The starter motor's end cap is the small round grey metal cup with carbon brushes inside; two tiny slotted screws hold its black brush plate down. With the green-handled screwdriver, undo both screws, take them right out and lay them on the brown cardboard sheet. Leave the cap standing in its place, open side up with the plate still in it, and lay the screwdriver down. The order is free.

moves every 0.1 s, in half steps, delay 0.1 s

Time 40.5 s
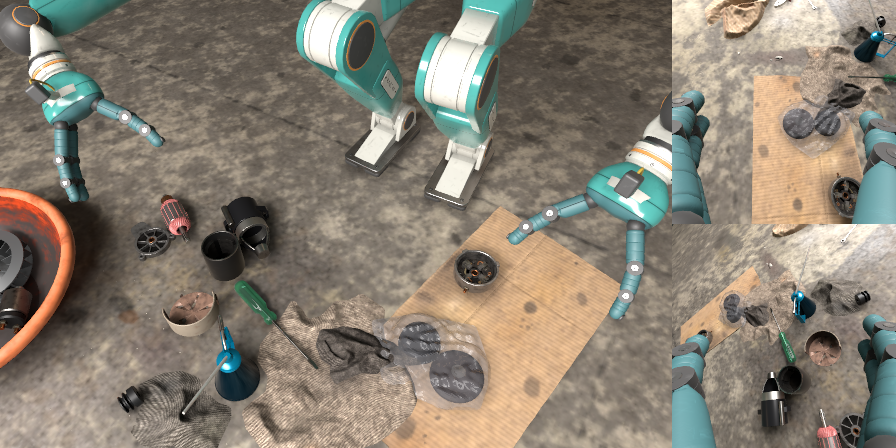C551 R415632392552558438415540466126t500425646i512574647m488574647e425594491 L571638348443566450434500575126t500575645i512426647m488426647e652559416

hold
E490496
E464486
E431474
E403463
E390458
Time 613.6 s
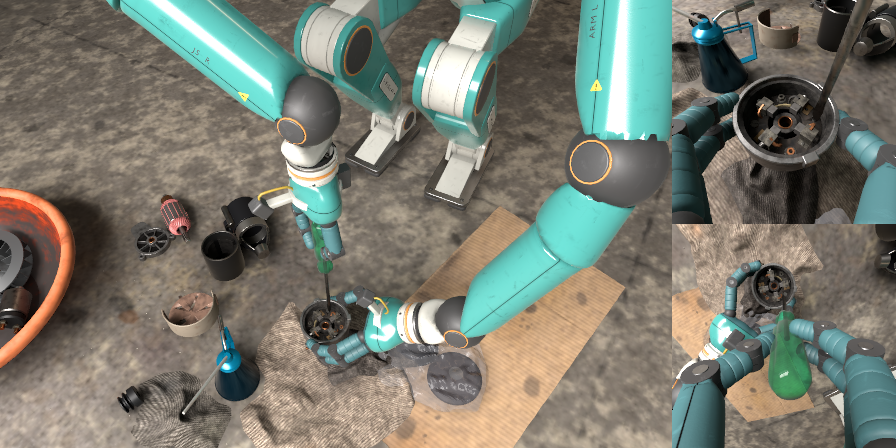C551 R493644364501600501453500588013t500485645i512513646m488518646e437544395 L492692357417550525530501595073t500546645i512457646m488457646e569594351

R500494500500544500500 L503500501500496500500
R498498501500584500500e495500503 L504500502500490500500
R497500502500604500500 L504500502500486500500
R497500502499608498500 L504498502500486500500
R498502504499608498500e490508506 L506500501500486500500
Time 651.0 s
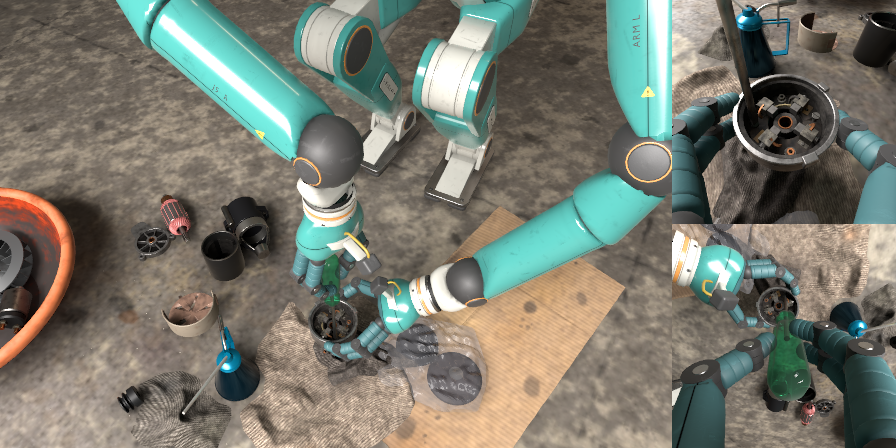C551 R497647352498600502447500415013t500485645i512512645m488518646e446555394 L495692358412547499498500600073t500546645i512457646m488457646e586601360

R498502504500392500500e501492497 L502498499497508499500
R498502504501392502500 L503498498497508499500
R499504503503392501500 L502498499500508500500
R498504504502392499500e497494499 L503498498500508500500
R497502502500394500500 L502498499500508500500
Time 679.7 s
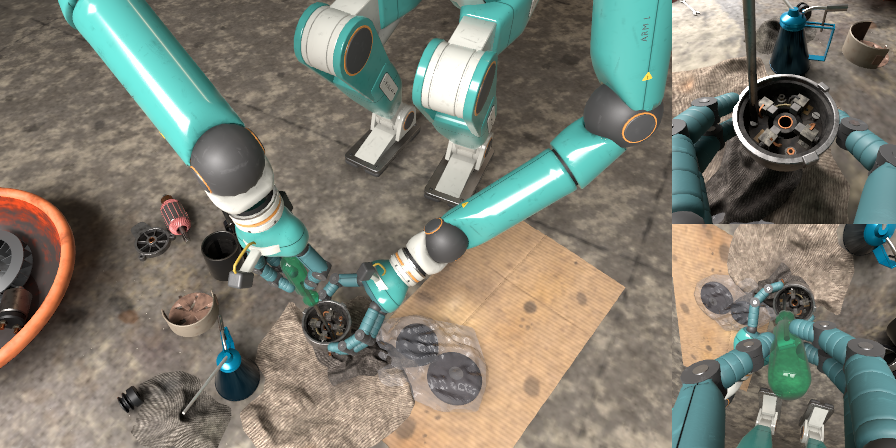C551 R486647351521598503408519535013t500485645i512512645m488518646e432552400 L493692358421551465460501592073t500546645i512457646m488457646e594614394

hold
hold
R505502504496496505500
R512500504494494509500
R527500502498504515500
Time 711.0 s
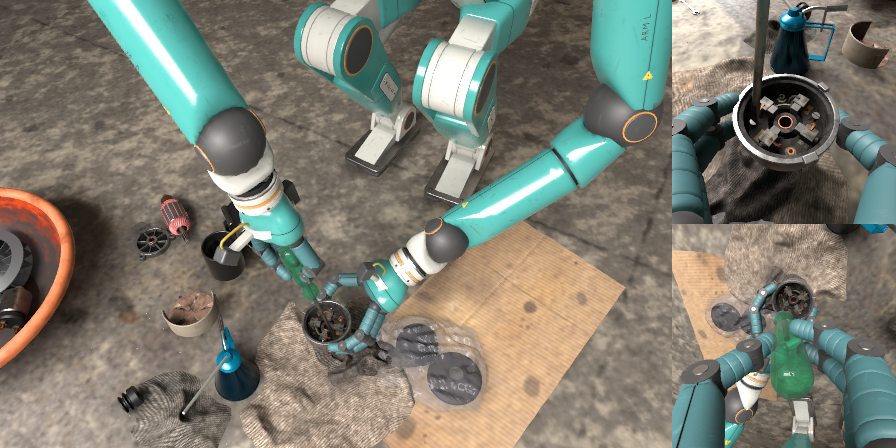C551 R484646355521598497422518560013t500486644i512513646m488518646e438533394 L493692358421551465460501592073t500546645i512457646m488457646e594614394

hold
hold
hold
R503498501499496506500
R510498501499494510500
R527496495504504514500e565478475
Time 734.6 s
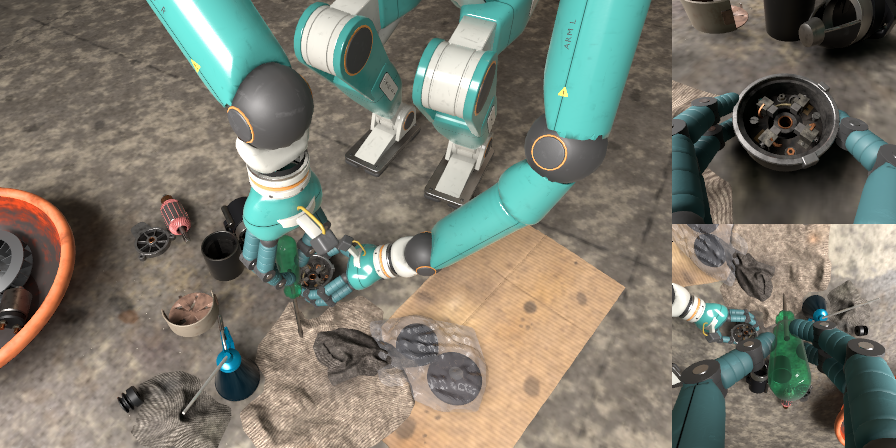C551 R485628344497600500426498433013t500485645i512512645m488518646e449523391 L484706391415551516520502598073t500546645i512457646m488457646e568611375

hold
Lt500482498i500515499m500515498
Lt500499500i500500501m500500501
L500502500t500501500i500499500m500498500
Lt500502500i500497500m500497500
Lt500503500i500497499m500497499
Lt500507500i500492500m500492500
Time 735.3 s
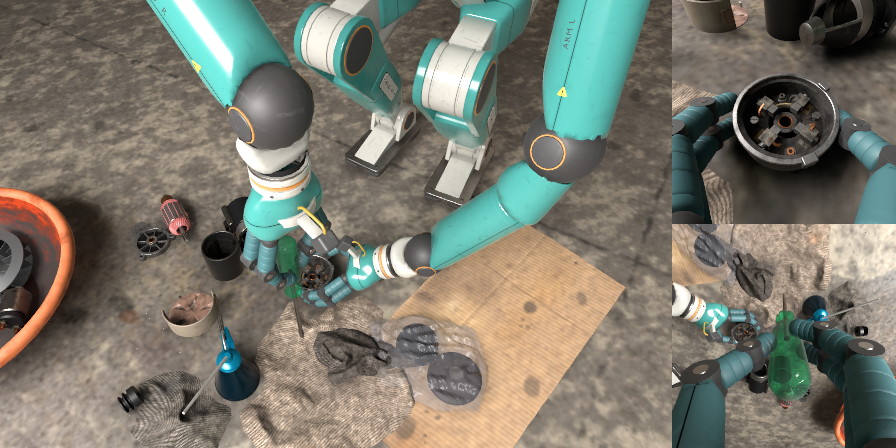C551 R485628344497600500426498433013t500485645i512512645m488518646e449523391 L484707391416551516520502598079t500549645i512454647m488454647e568611375

Lt500508500i500491500m500491500
Rt500527486m500472486 Lt500505500
hold
hold
Lm500499500
hold
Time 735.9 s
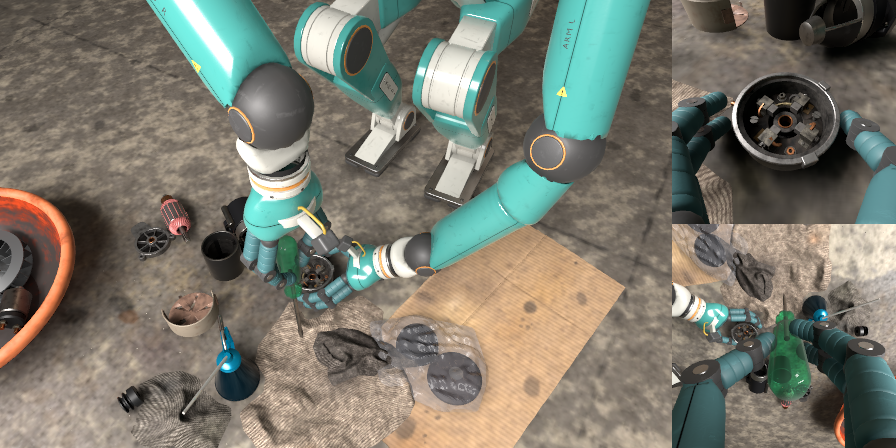C551 R485628344497600500426498433013t500485645i512512645m488518646e449523391 L484707391416551516520502598095t500557645i512445647m488445647e568611375

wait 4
L500496500497500499500
L500488500494500499500
L500482500492500498500
L500480500490500499500
L499484498490500499500
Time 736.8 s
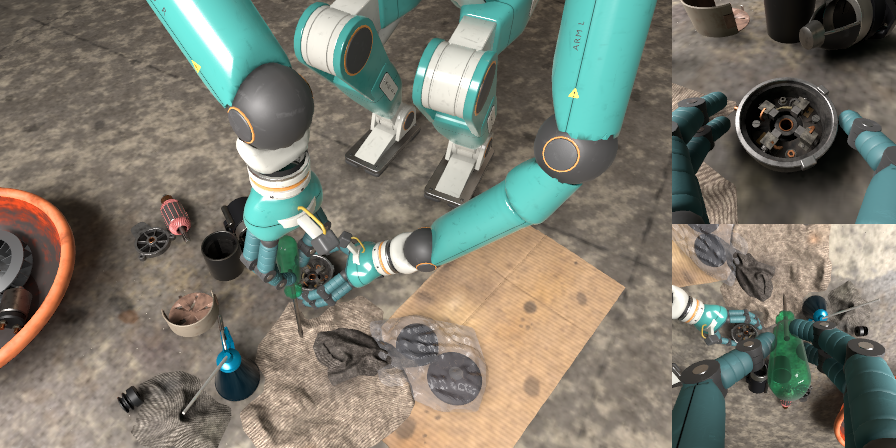C551 R485628344497600500426498433013t500485645i512512645m488518646e449523391 L484704391416553514520506598095t500557645i512445647m488445647e574610375

L500492500
L500498500500500500500
hold
hold
Li500519500
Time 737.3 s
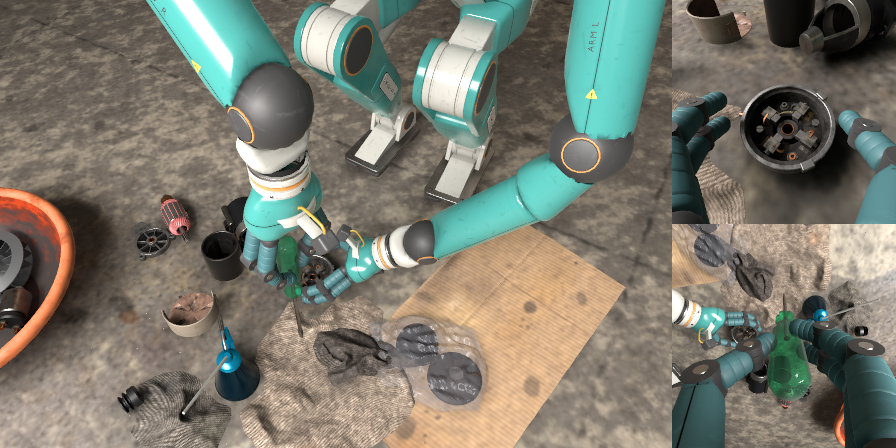C551 R485628344497600500426498433013t500485645i512512645m488518646e449523391 L484702391416554512520509598095t500557645i512445647m488445647e576611375

Li500521501
Li500516502
Li500513502
Li500514501
Li500515500
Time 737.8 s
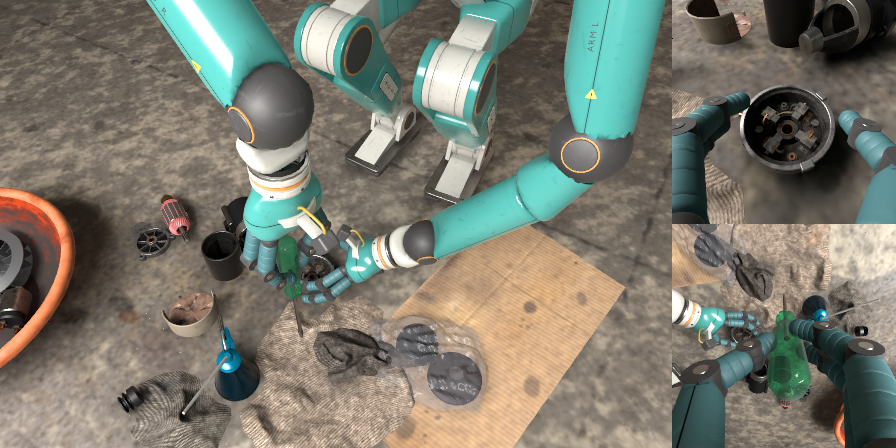C551 R485628344497600500426498433013t500485645i512512645m488518646e449523391 L484702391416553512520509598084t500557645i512467649m488445647e576611375

Li500516499
Li500515498
Li500513498
hold
hold
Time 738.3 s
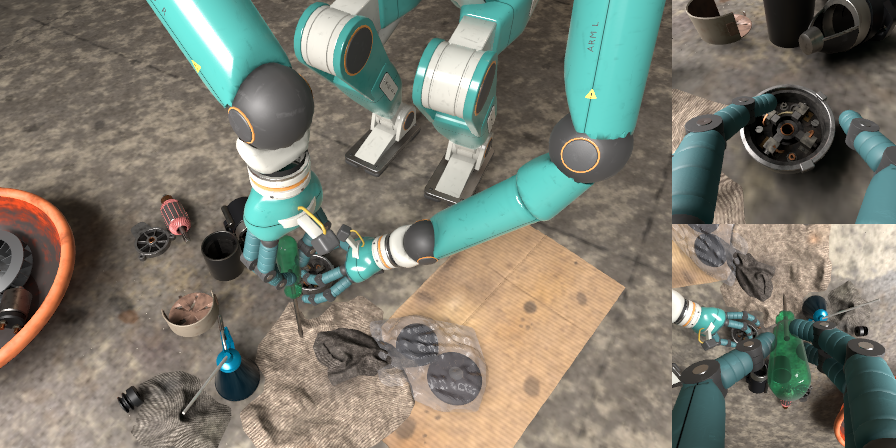C551 R485628344497600500426498433013t500485645i512512645m488518646e449523391 L484702391416553512520509598073t500557645i512489647m488445647e576611375

hold
L501506502
L501512502
L501514502
L501512502
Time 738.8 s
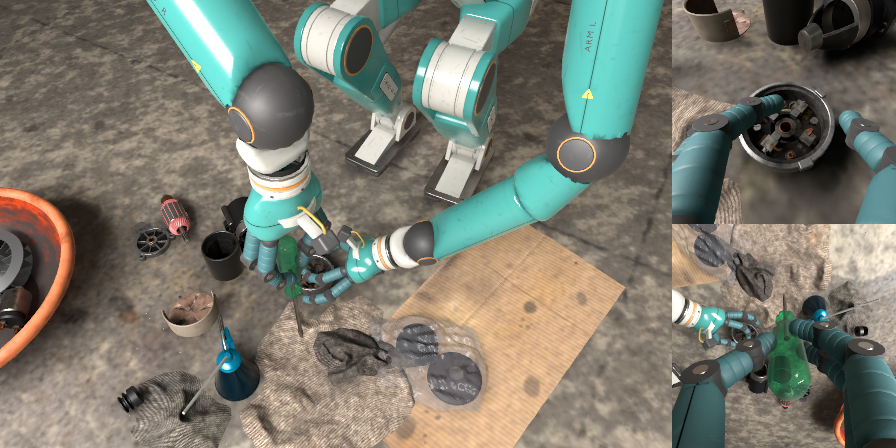C551 R485628344497600500426498433013t500485645i512512645m488518646e449523391 L484704391416553512520509598072t500557645i512492647m488445647e574611376

L501510502
L500508500
L500508500
L500506500
L500504500
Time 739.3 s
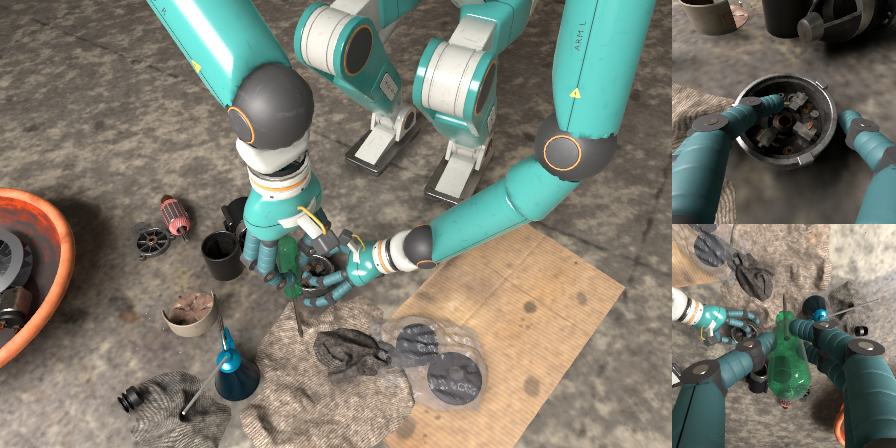C551 R485628344497600500426498433013t500485645i512512645m488518646e449523391 L484707392416553512520509598072t500557645i512492647m488445647e571611377

hold
hold
L502504499499500498500
L502504499496500498500
L502504499495500496500i500498501
L502506499497500495500
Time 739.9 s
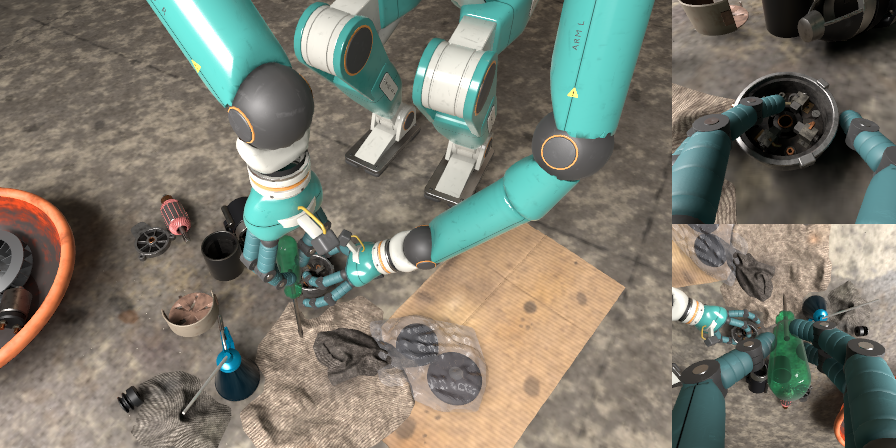C551 R485628344497600500426498433013t500485645i512512645m488518646e449523391 L484707391417554511520511597071t500557645i512493646m488445647e572612377

Li500497502
Li500496502
Li500495502
Li500494503
Lt500485500m500509500
Lt500471501i500493503m500523500
Lt500473500
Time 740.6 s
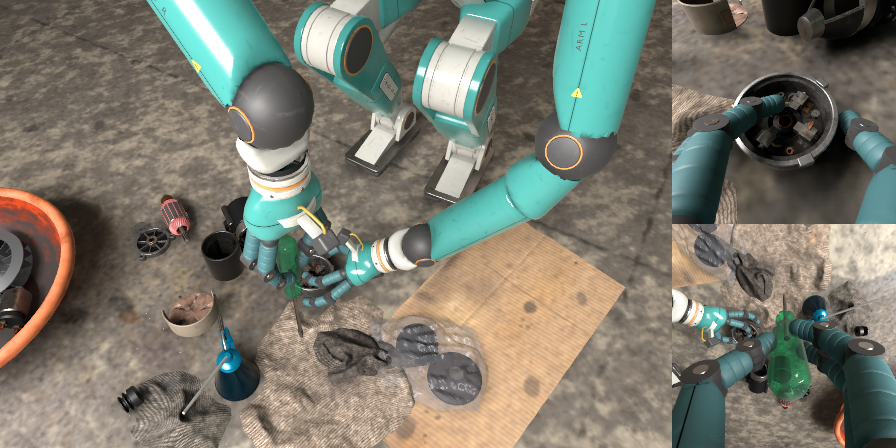C551 R485628344497600500426498433013t500485645i512512645m488518646e449523391 L484707392417555511520512597061t500549646i512492647m488450647e572612378

L502506496t500475499m500519500
Lt500471495i500498500m500522498
Lt500472495i500502499m500524498
Li500507497m500526497
Lt500475495i500512496
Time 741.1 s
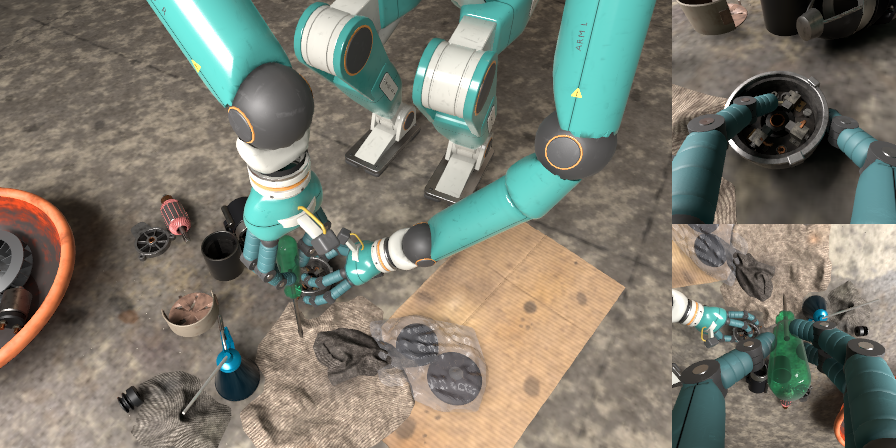C551 R485628344497600500426498433013t500485645i512512645m488518646e449523391 L484707392417555511521511597053t500539647i512487648m488450647e572612378

Lt500477495i500510496m500529498
Li500503499
Li500496501
Li500494502
Li500492503
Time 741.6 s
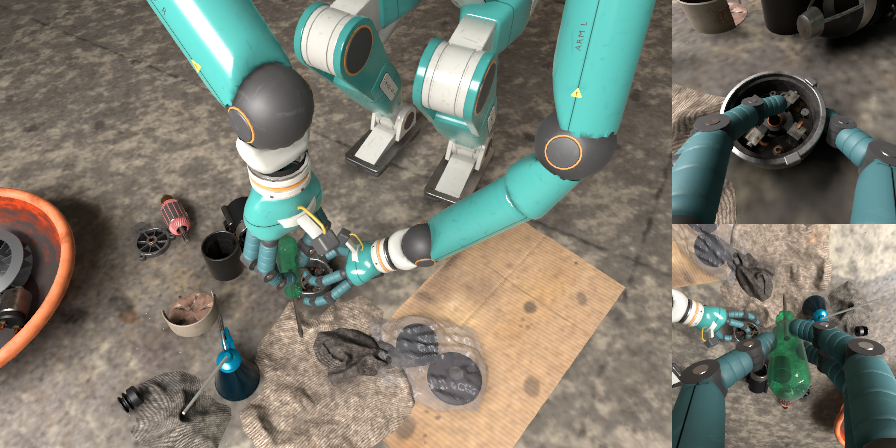C551 R485628344497600500426498433013t500485645i512512645m488518646e449523391 L484707392417555511521511597050t500537647i512492646m488448647e572612378

Li500497501
L502498496i500501500
L502492496i500505499
L500488500
L498484501
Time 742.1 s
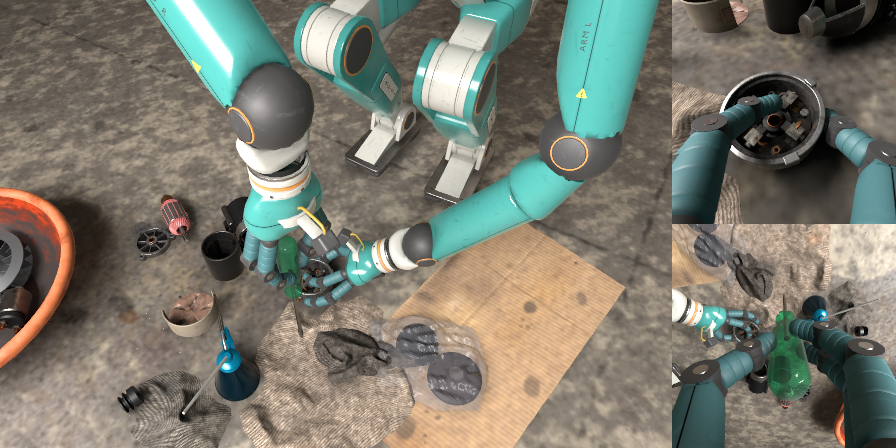C551 R485628344497600500426498433013t500485645i512512645m488518646e449523391 L485705391418556511520511597050t500537647i512493647m488448647e574612377

L500484500
L500484500
hold
hold
hold
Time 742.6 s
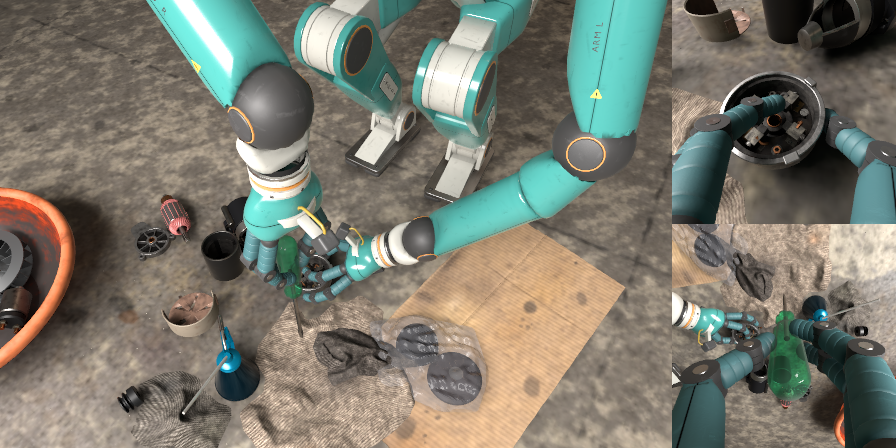C551 R485628344497600500426498433013t500485645i512512645m488518646e449523391 L485703391418556511520511597050t500537647i512493647m488448647e577611376

Li500505496
hold
Li500504495
Li500505495
Li500506495
Li500508496
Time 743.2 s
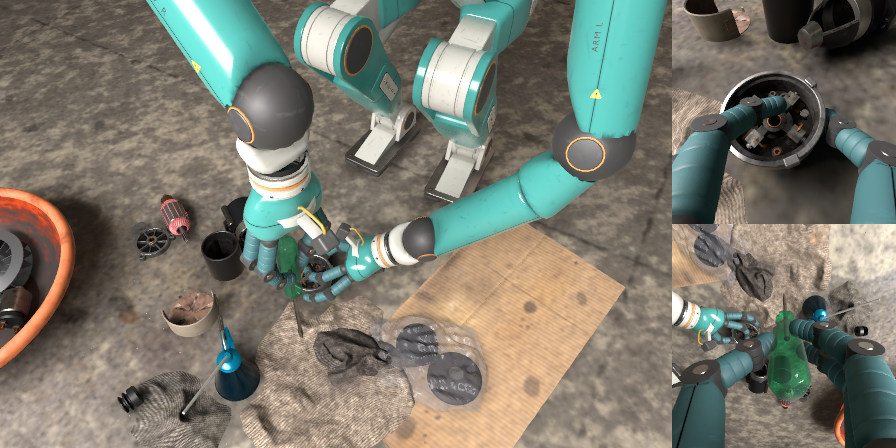C551 R485628344497600500426498433013t500485645i512512645m488518646e449523391 L485703391418556511520511597049t500537647i512494644m488448647e577611376

hold
hold
hold
Li500488501
Li500489499
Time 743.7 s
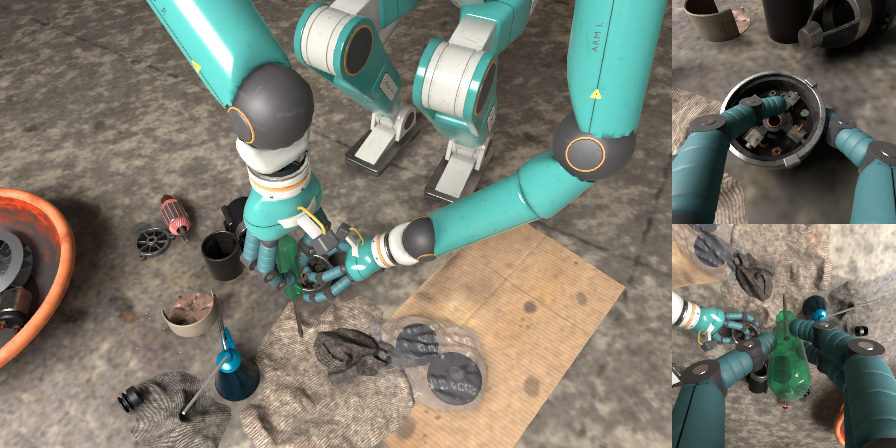C551 R485628344497600500426498433013t500485645i512512645m488518646e449523391 L485703391418556511520511597049t500537647i512494644m488448647e577611376

hold
Li500492501
Li500496502
Li500499501
hold
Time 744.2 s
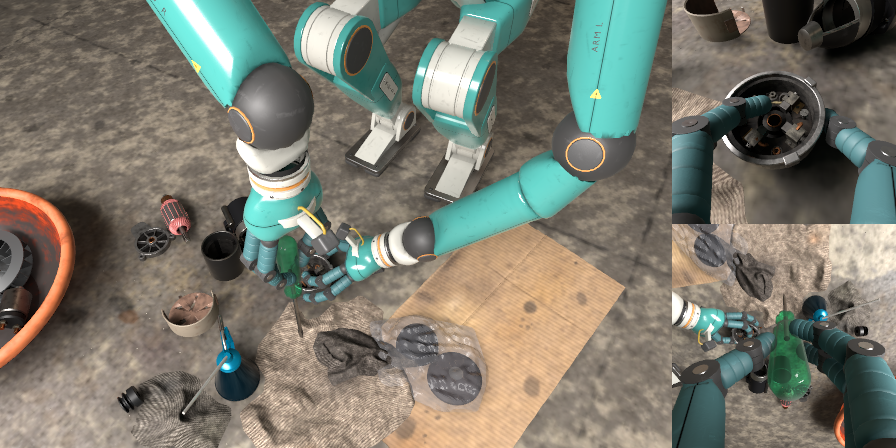C551 R485628344497600500426498433013t500485645i512512645m488518646e449523391 L485703391418556511520511597056t500537647i512481644m488448647e577611376

hold
hold
L501492497
L502482496
L506468494
L511454491500498500500
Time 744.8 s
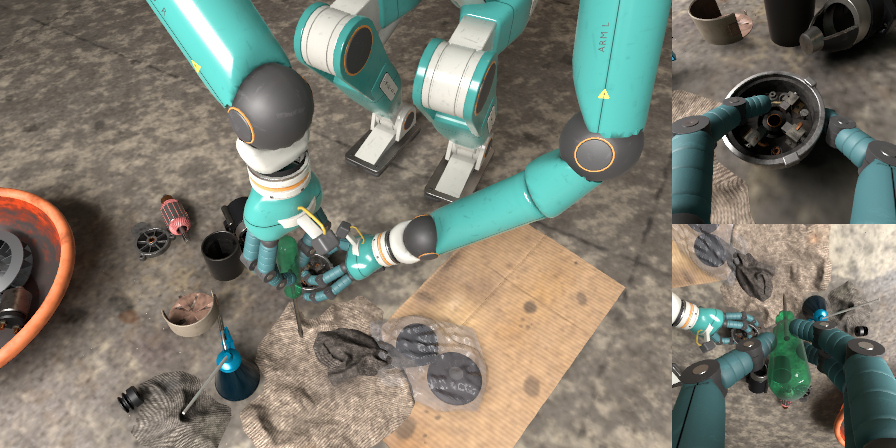C551 R485628344497600500426498433013t500485645i512512645m488518646e449523391 L485699391418556511520511597055t500537647i512482644m488448647e582610376

L520442476500494500500
L529440460501490502500
L539456445502484503500
L547474435504476502500
L551486430506472501500
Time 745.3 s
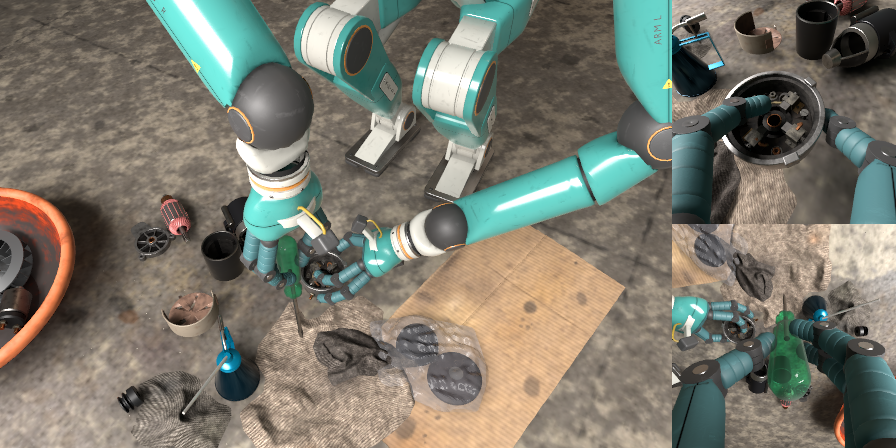C551 R485628344497600500426498433013t500485645i512512645m488518646e449523391 L494687378417555501508509599055t500537647i512482644m488448647e600607379

L552490429506472501500
L551490427504472502500
L551490430504472502500
L552492429506472501500
L552492429507472503500
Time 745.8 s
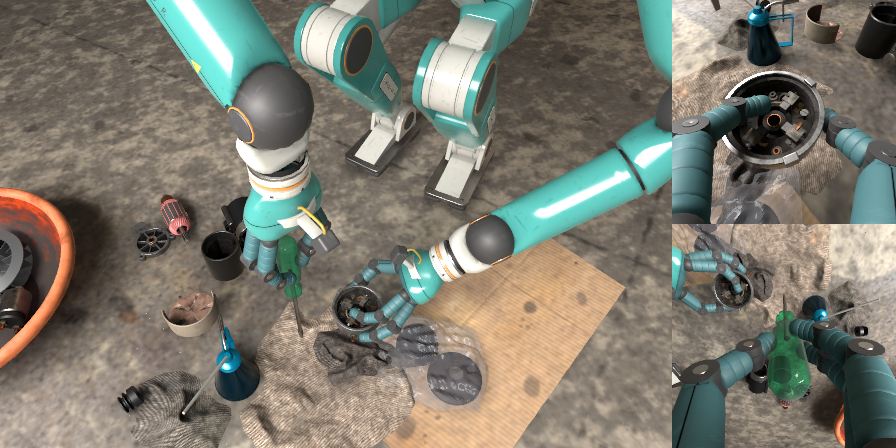C551 R485628344497600500426498433013t500485645i512512645m488518646e449523391 L508684359418555482482504598055t500537647i512482644m488448647e611604382

L549492429507470503500
L548494427507468503500
L547496428508468505500
L546496426507466507500
L543496430508466509500
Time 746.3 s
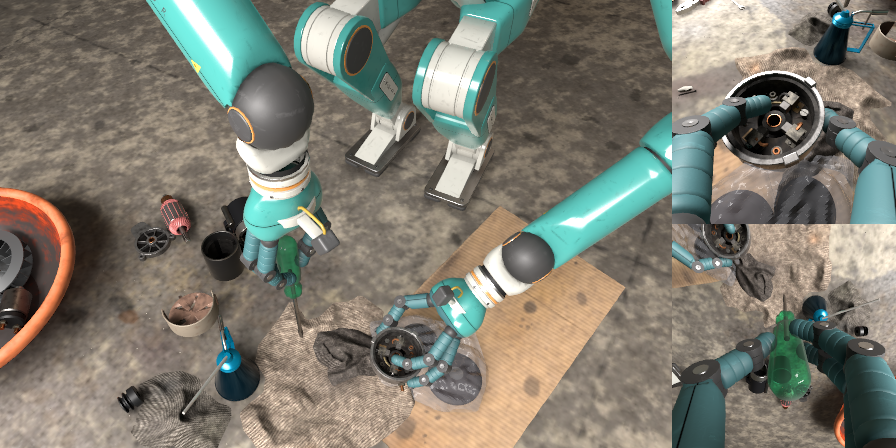C551 R485628344497600500426498433013t500485645i512512645m488518646e449523391 L522683338424553462453496588055t500537647i512482644m488447647e616602385

L540498432508466509500
L537498434508466509500
L534498438508466509500
L534498438508466509500
L533500439509466511500
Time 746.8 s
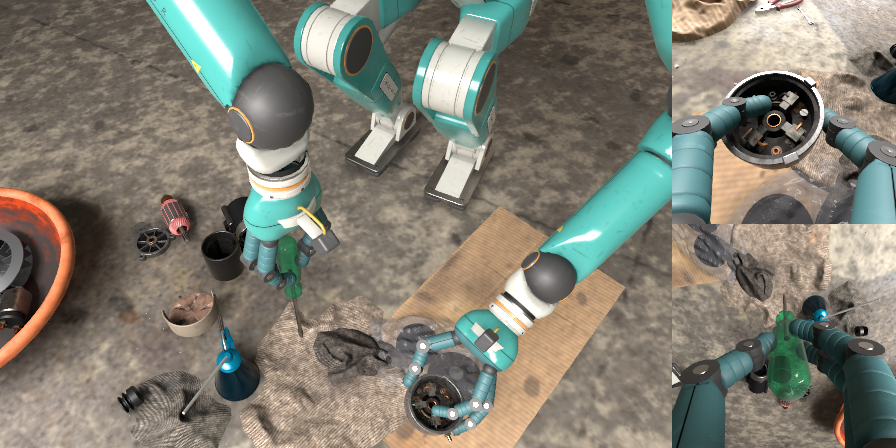C551 R485628344497600500426498433013t500485645i512512645m488518646e449523391 L532682320435551444429484569055t500537647i512482644m488447647e614605390

L527502450511470514500
L519502459513472518500
L513504473515476519500
L509506485517478523500
L506506491518480524500
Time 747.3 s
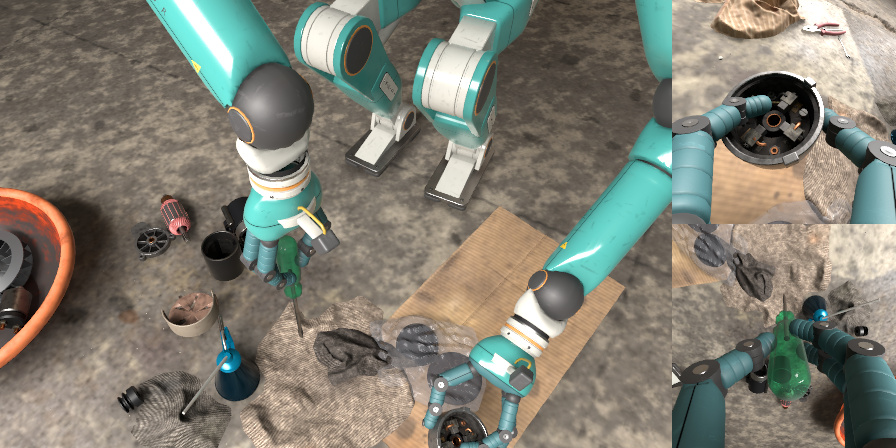C551 R485628344497600500426498433013t500485645i512512645m488518646e449523391 L538683310441549435419463546055t500536647i512482644m488447647e611605387

L502504496517484527500
L504506500517484527500
L503506498519484526500
L502506499519484526500
L501504497517484527500
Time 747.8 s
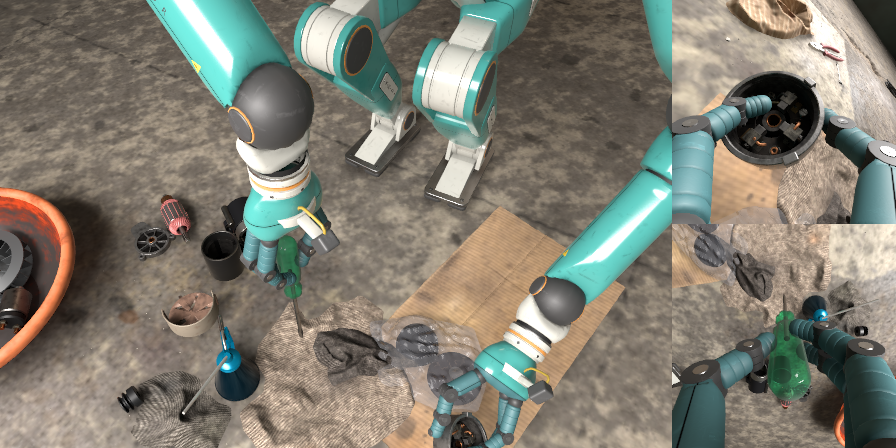C551 R485628344497600500426498433013t500485645i512512645m488518646e449523391 L538684309440544433426437525055t500536647i512482644m488447647e611603380

L503508501519484526500
L502508499520484528500
L502508499518484529500
L502508499517486527500
L502508499517486527500
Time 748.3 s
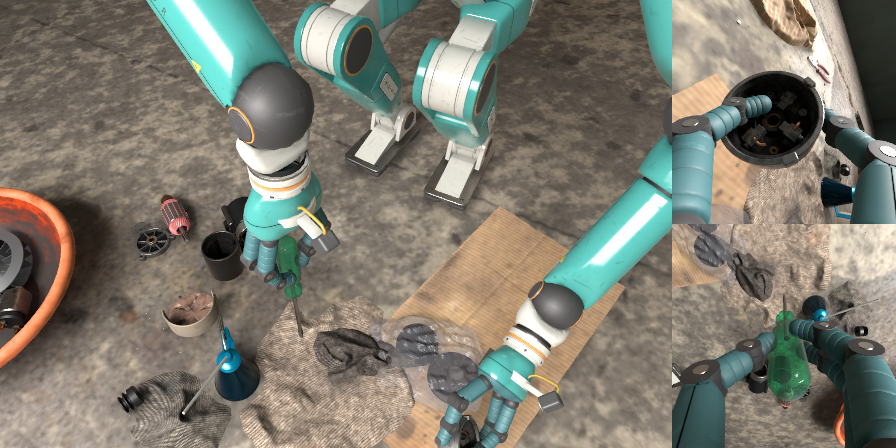C551 R485628344497600500426498433013t500485645i512512645m488518646e449523391 L539687309439540431445416501055t500536647i512482644m488447647e608603377

L503508498520486528500
L503508501520486528500
L502508499517488527500
L501508502513490520500
L502504499507494512500
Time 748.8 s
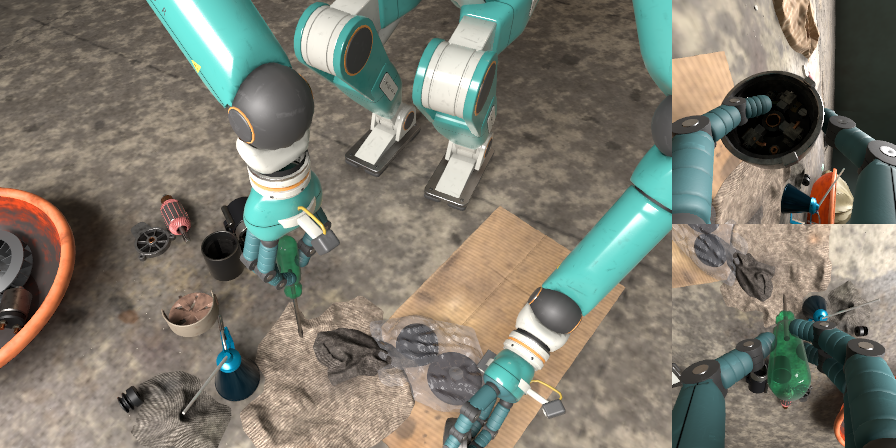C551 R485628344497600500426498433013t500485645i512512645m488518646e449523391 L539689309438536430466408483055t500536647i512482644m488447647e604604375

L502502499504496507500
L500500500
hold
hold
L500500500502500503500
L500502500506498506500
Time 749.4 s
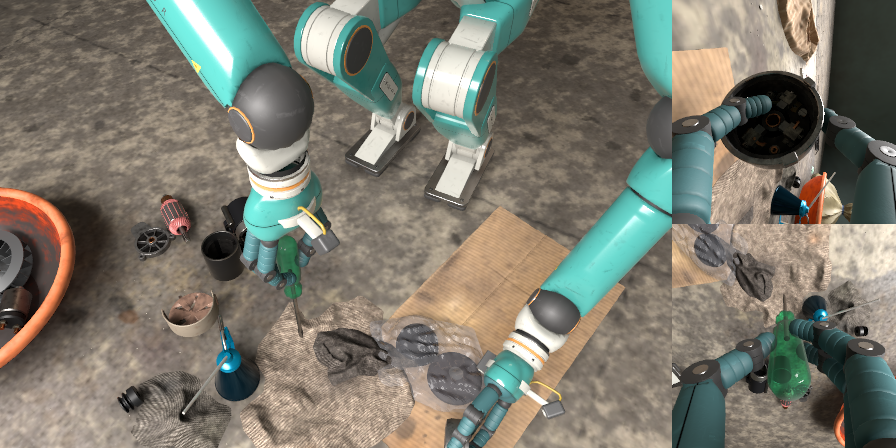C551 R485628344497600500426498433013t500485645i512512645m488518646e449523391 L539689309438535430470407480055t500536647i512482644m488447647e604604375

L502504499509494511500
L502504499511492517500
L500506500513492520500
L500506500516492521500
L502506499516492521500
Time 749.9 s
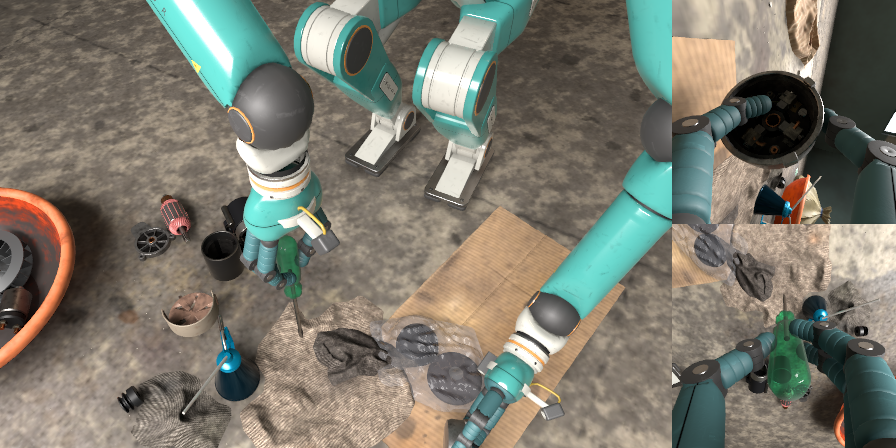C551 R485628344497600500426498433013t500485645i512512645m488518646e449523391 L540691309437533430486406468055t500536647i512482644m488447647e601605374

L502506499515492519500
L502506499515490519500
L503506501516490521500
L500506500515492519500
L500506500513492518500
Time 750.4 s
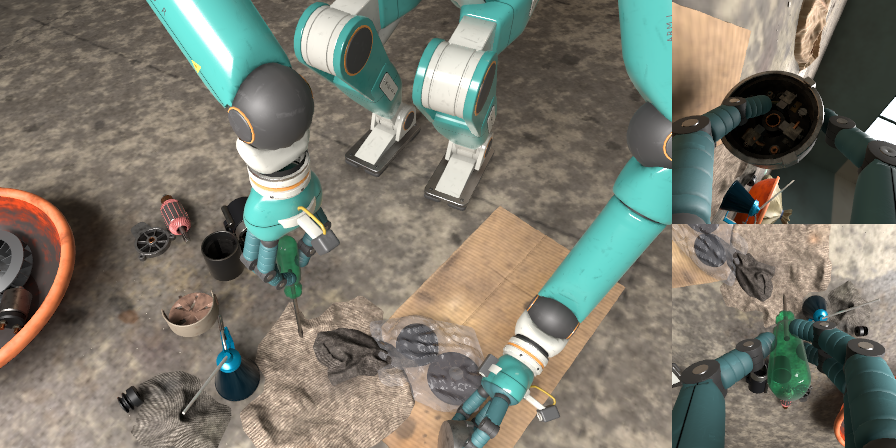C551 R485628344497600500426498433013t500485645i512512645m488518646e449523391 L540692309437531429507411455055t500536647i512482644m488447647e597606374

L500504500511494514500
L502504499506496510500
hold
hold
hold
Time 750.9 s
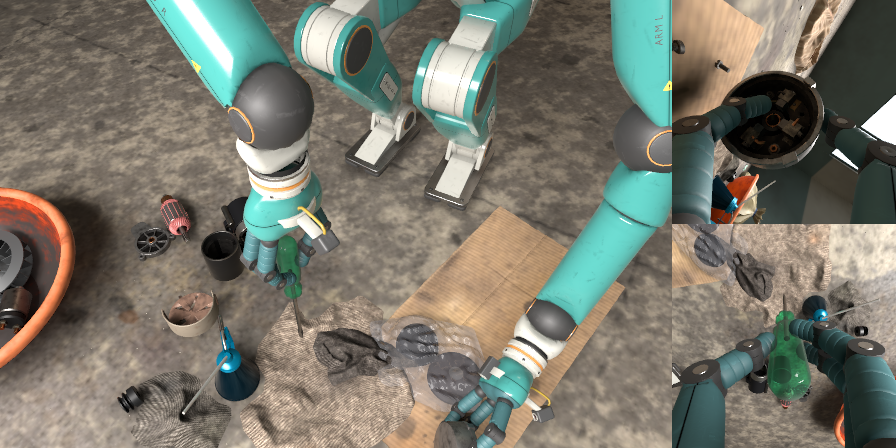C551 R485628344497600500426498433013t500485645i512512645m488518646e449523391 L540693308437530428515414451055t500536647i512482644m488447647e594607374

hold
hold
hold
L500496500497502495500
L500492500494504490500
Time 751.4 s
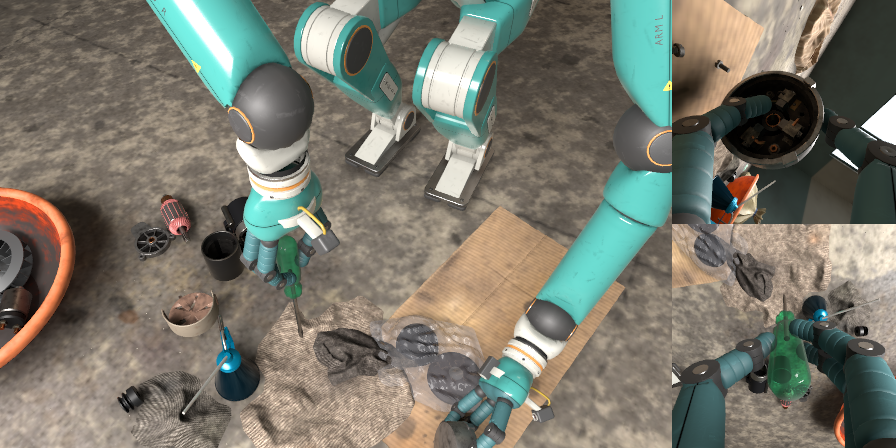C551 R485628344497600500426498433013t500485645i512512645m488518646e449523391 L540693308437530428515414451055t500536647i512482644m488447647e595607374

L498488501488506484500
L498484501484510479500
L498482501482512476500
L500482500480512472500
L498482501480512472500
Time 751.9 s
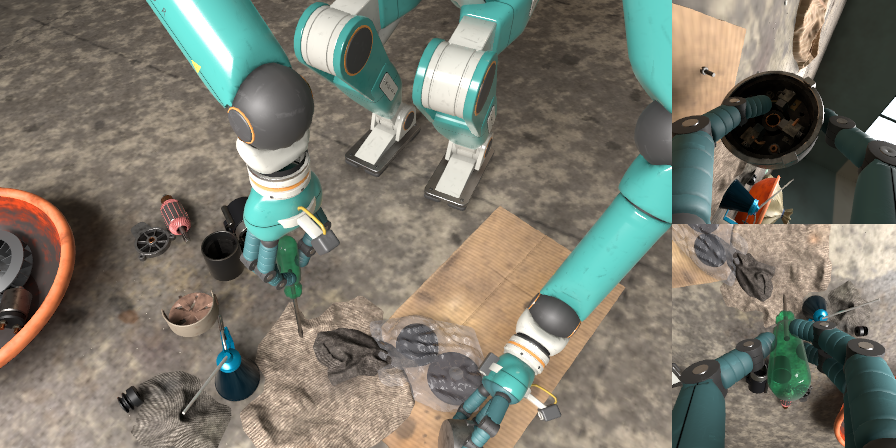C551 R485628344497600500426498433013t500485645i512512645m488518646e449523391 L540689309437533429491407464055t500536647i512482644m488447647e602604374

L498480501481512474500
L497480499480512475500
L498484501480512475500
L498486501481512474500
L500486500480512472500
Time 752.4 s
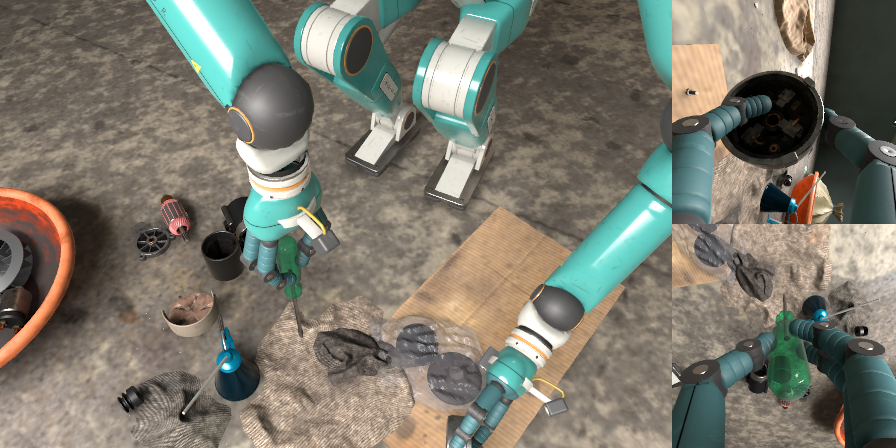C551 R485628344497600500426498433013t500485645i512512645m488518646e449523391 L539685309438536430465408484055t500536647i512482644m488447647e608602375

L498488501480514472500
L497490502481514474500
L498488501481514474500
L498488501483514473500
L498488501483514473500
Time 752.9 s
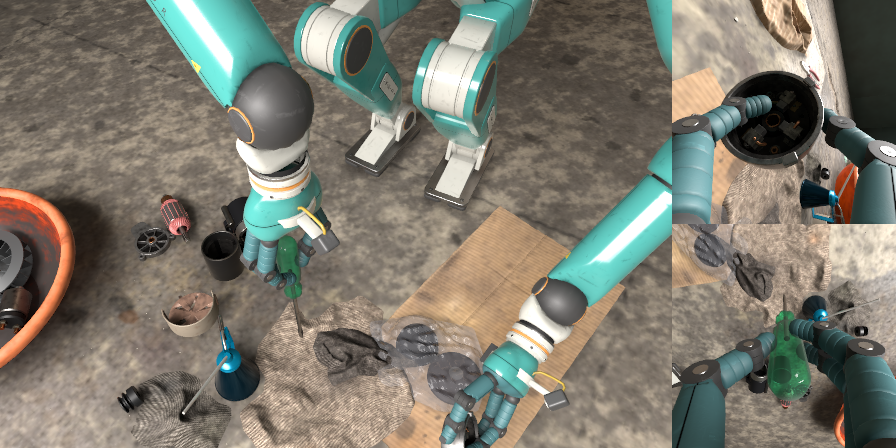C551 R485628344497600500426498433013t500485645i512512645m488518646e449523391 L539682309439540432443418503055t500536647i512482644m488447647e612601377

L497490502481514474500
L497492507480516475500
L499494510482516476500
L500494514482518478500
L501496521481522481500
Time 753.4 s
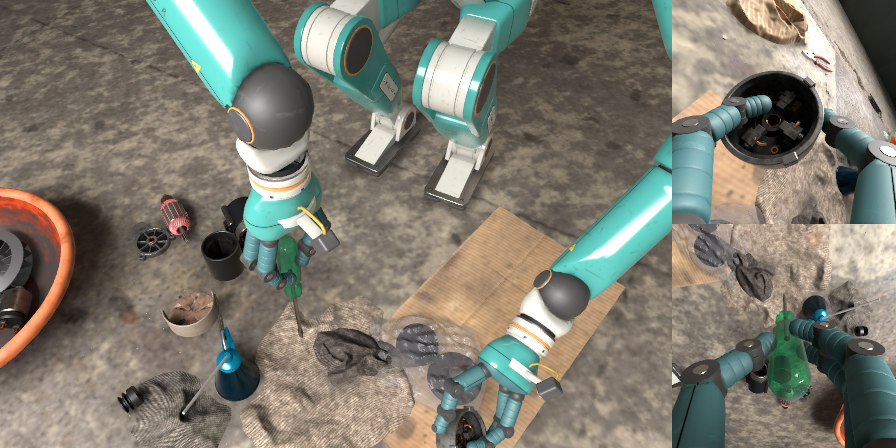C551 R485628344497600500426498433013t500485645i512512645m488518646e449523391 L538680311439543434427436525055t500536647i512482644m488447647e615600380

L503500527481524481500
L502502529482526483500
L503502531483526485500
L503502531483526485500
L503504534482526483500
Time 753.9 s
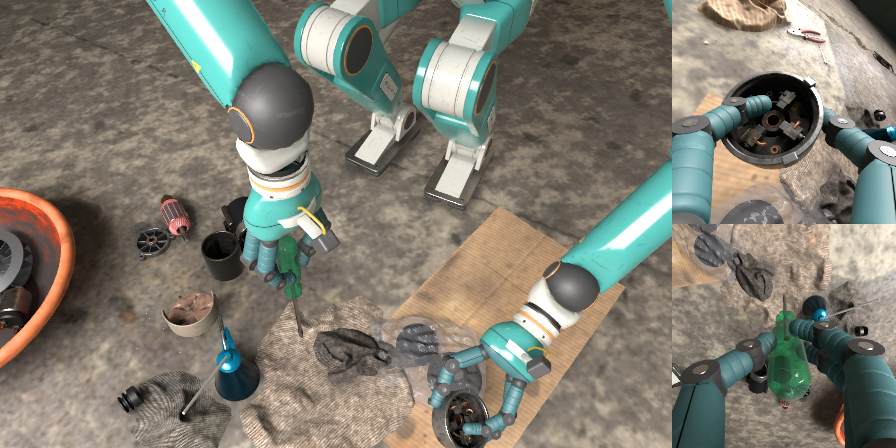C551 R485628344497600500426498433013t500485645i512512645m488518646e449523391 L539680319431543442428455552055t500536647i512482644m488447647e619597378

L503504534483526485500
L504502533483526485500
L504502533483526485500
L503504534483526485500
L503504534483526485500
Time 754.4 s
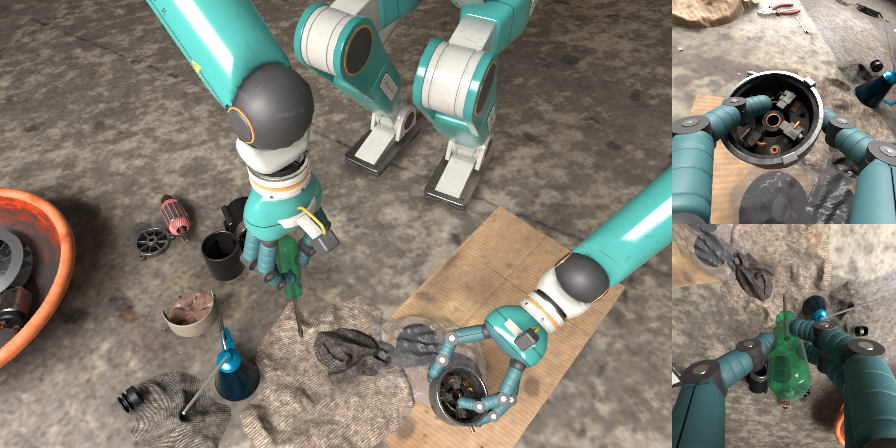C551 R485628344497600500426498433013t500485645i512512645m488518646e449523391 L539682329424546454440478577055t500536647i512482644m488447647e621593376

L501502532483526485500
L503502531482528483500
L503504534482528483500
L503504534483526485500
L503502531483526485500
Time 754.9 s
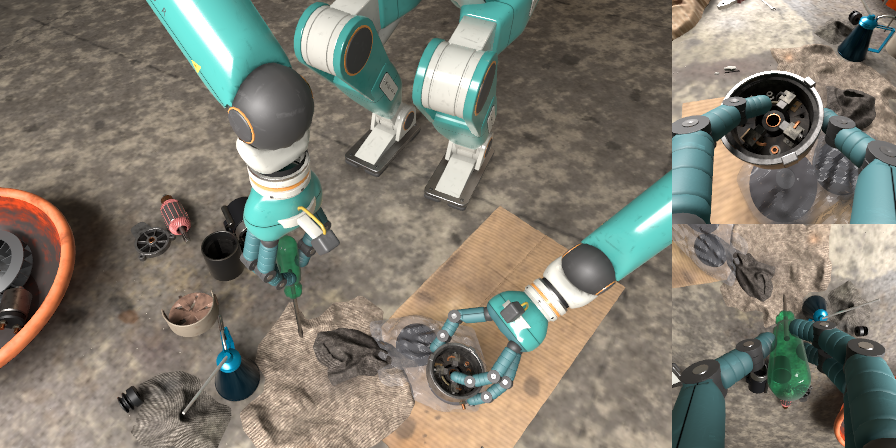C551 R485628344497600500426498433013t500485645i512512645m488518646e449523391 L540683338422551464457498590055t500536647i512482644m488447647e624591375

L502502529484524486500
L501502523489518490500
L501500516493512493500
hold
L501500502
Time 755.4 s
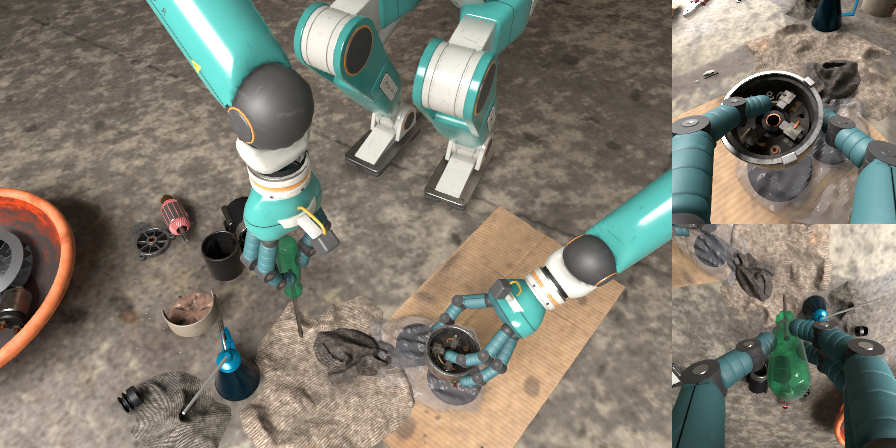C551 R485628344497600500426498433013t500485645i512512645m488518646e449523391 L540683344422555472474511596055t500536647i512482644m488447647e625589375

hold
hold
L503500505500504500500
L510500512500506500500
L518502522500510500500
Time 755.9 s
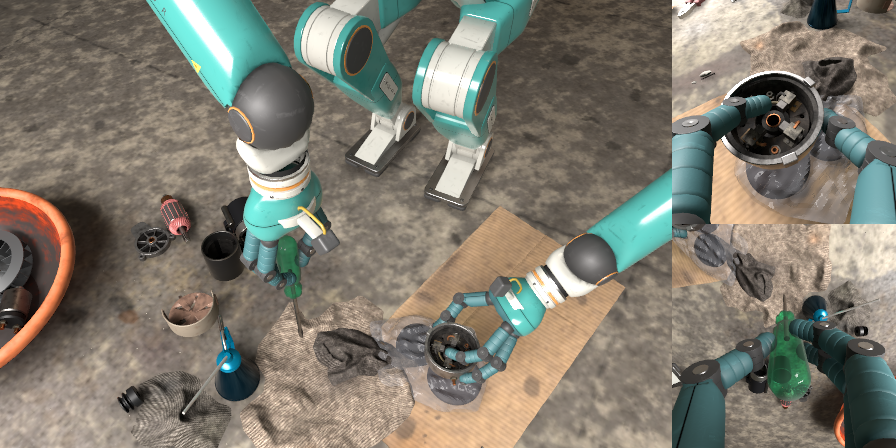C551 R485628344497600500426498433013t500485645i512512645m488518646e449523391 L541683345421556474476511596055t500536647i512482644m488447647e625588374

L524504537500516500500
L533506548498524501500
L540508560500528500500
L545508564500530500500
L544508567500532500500
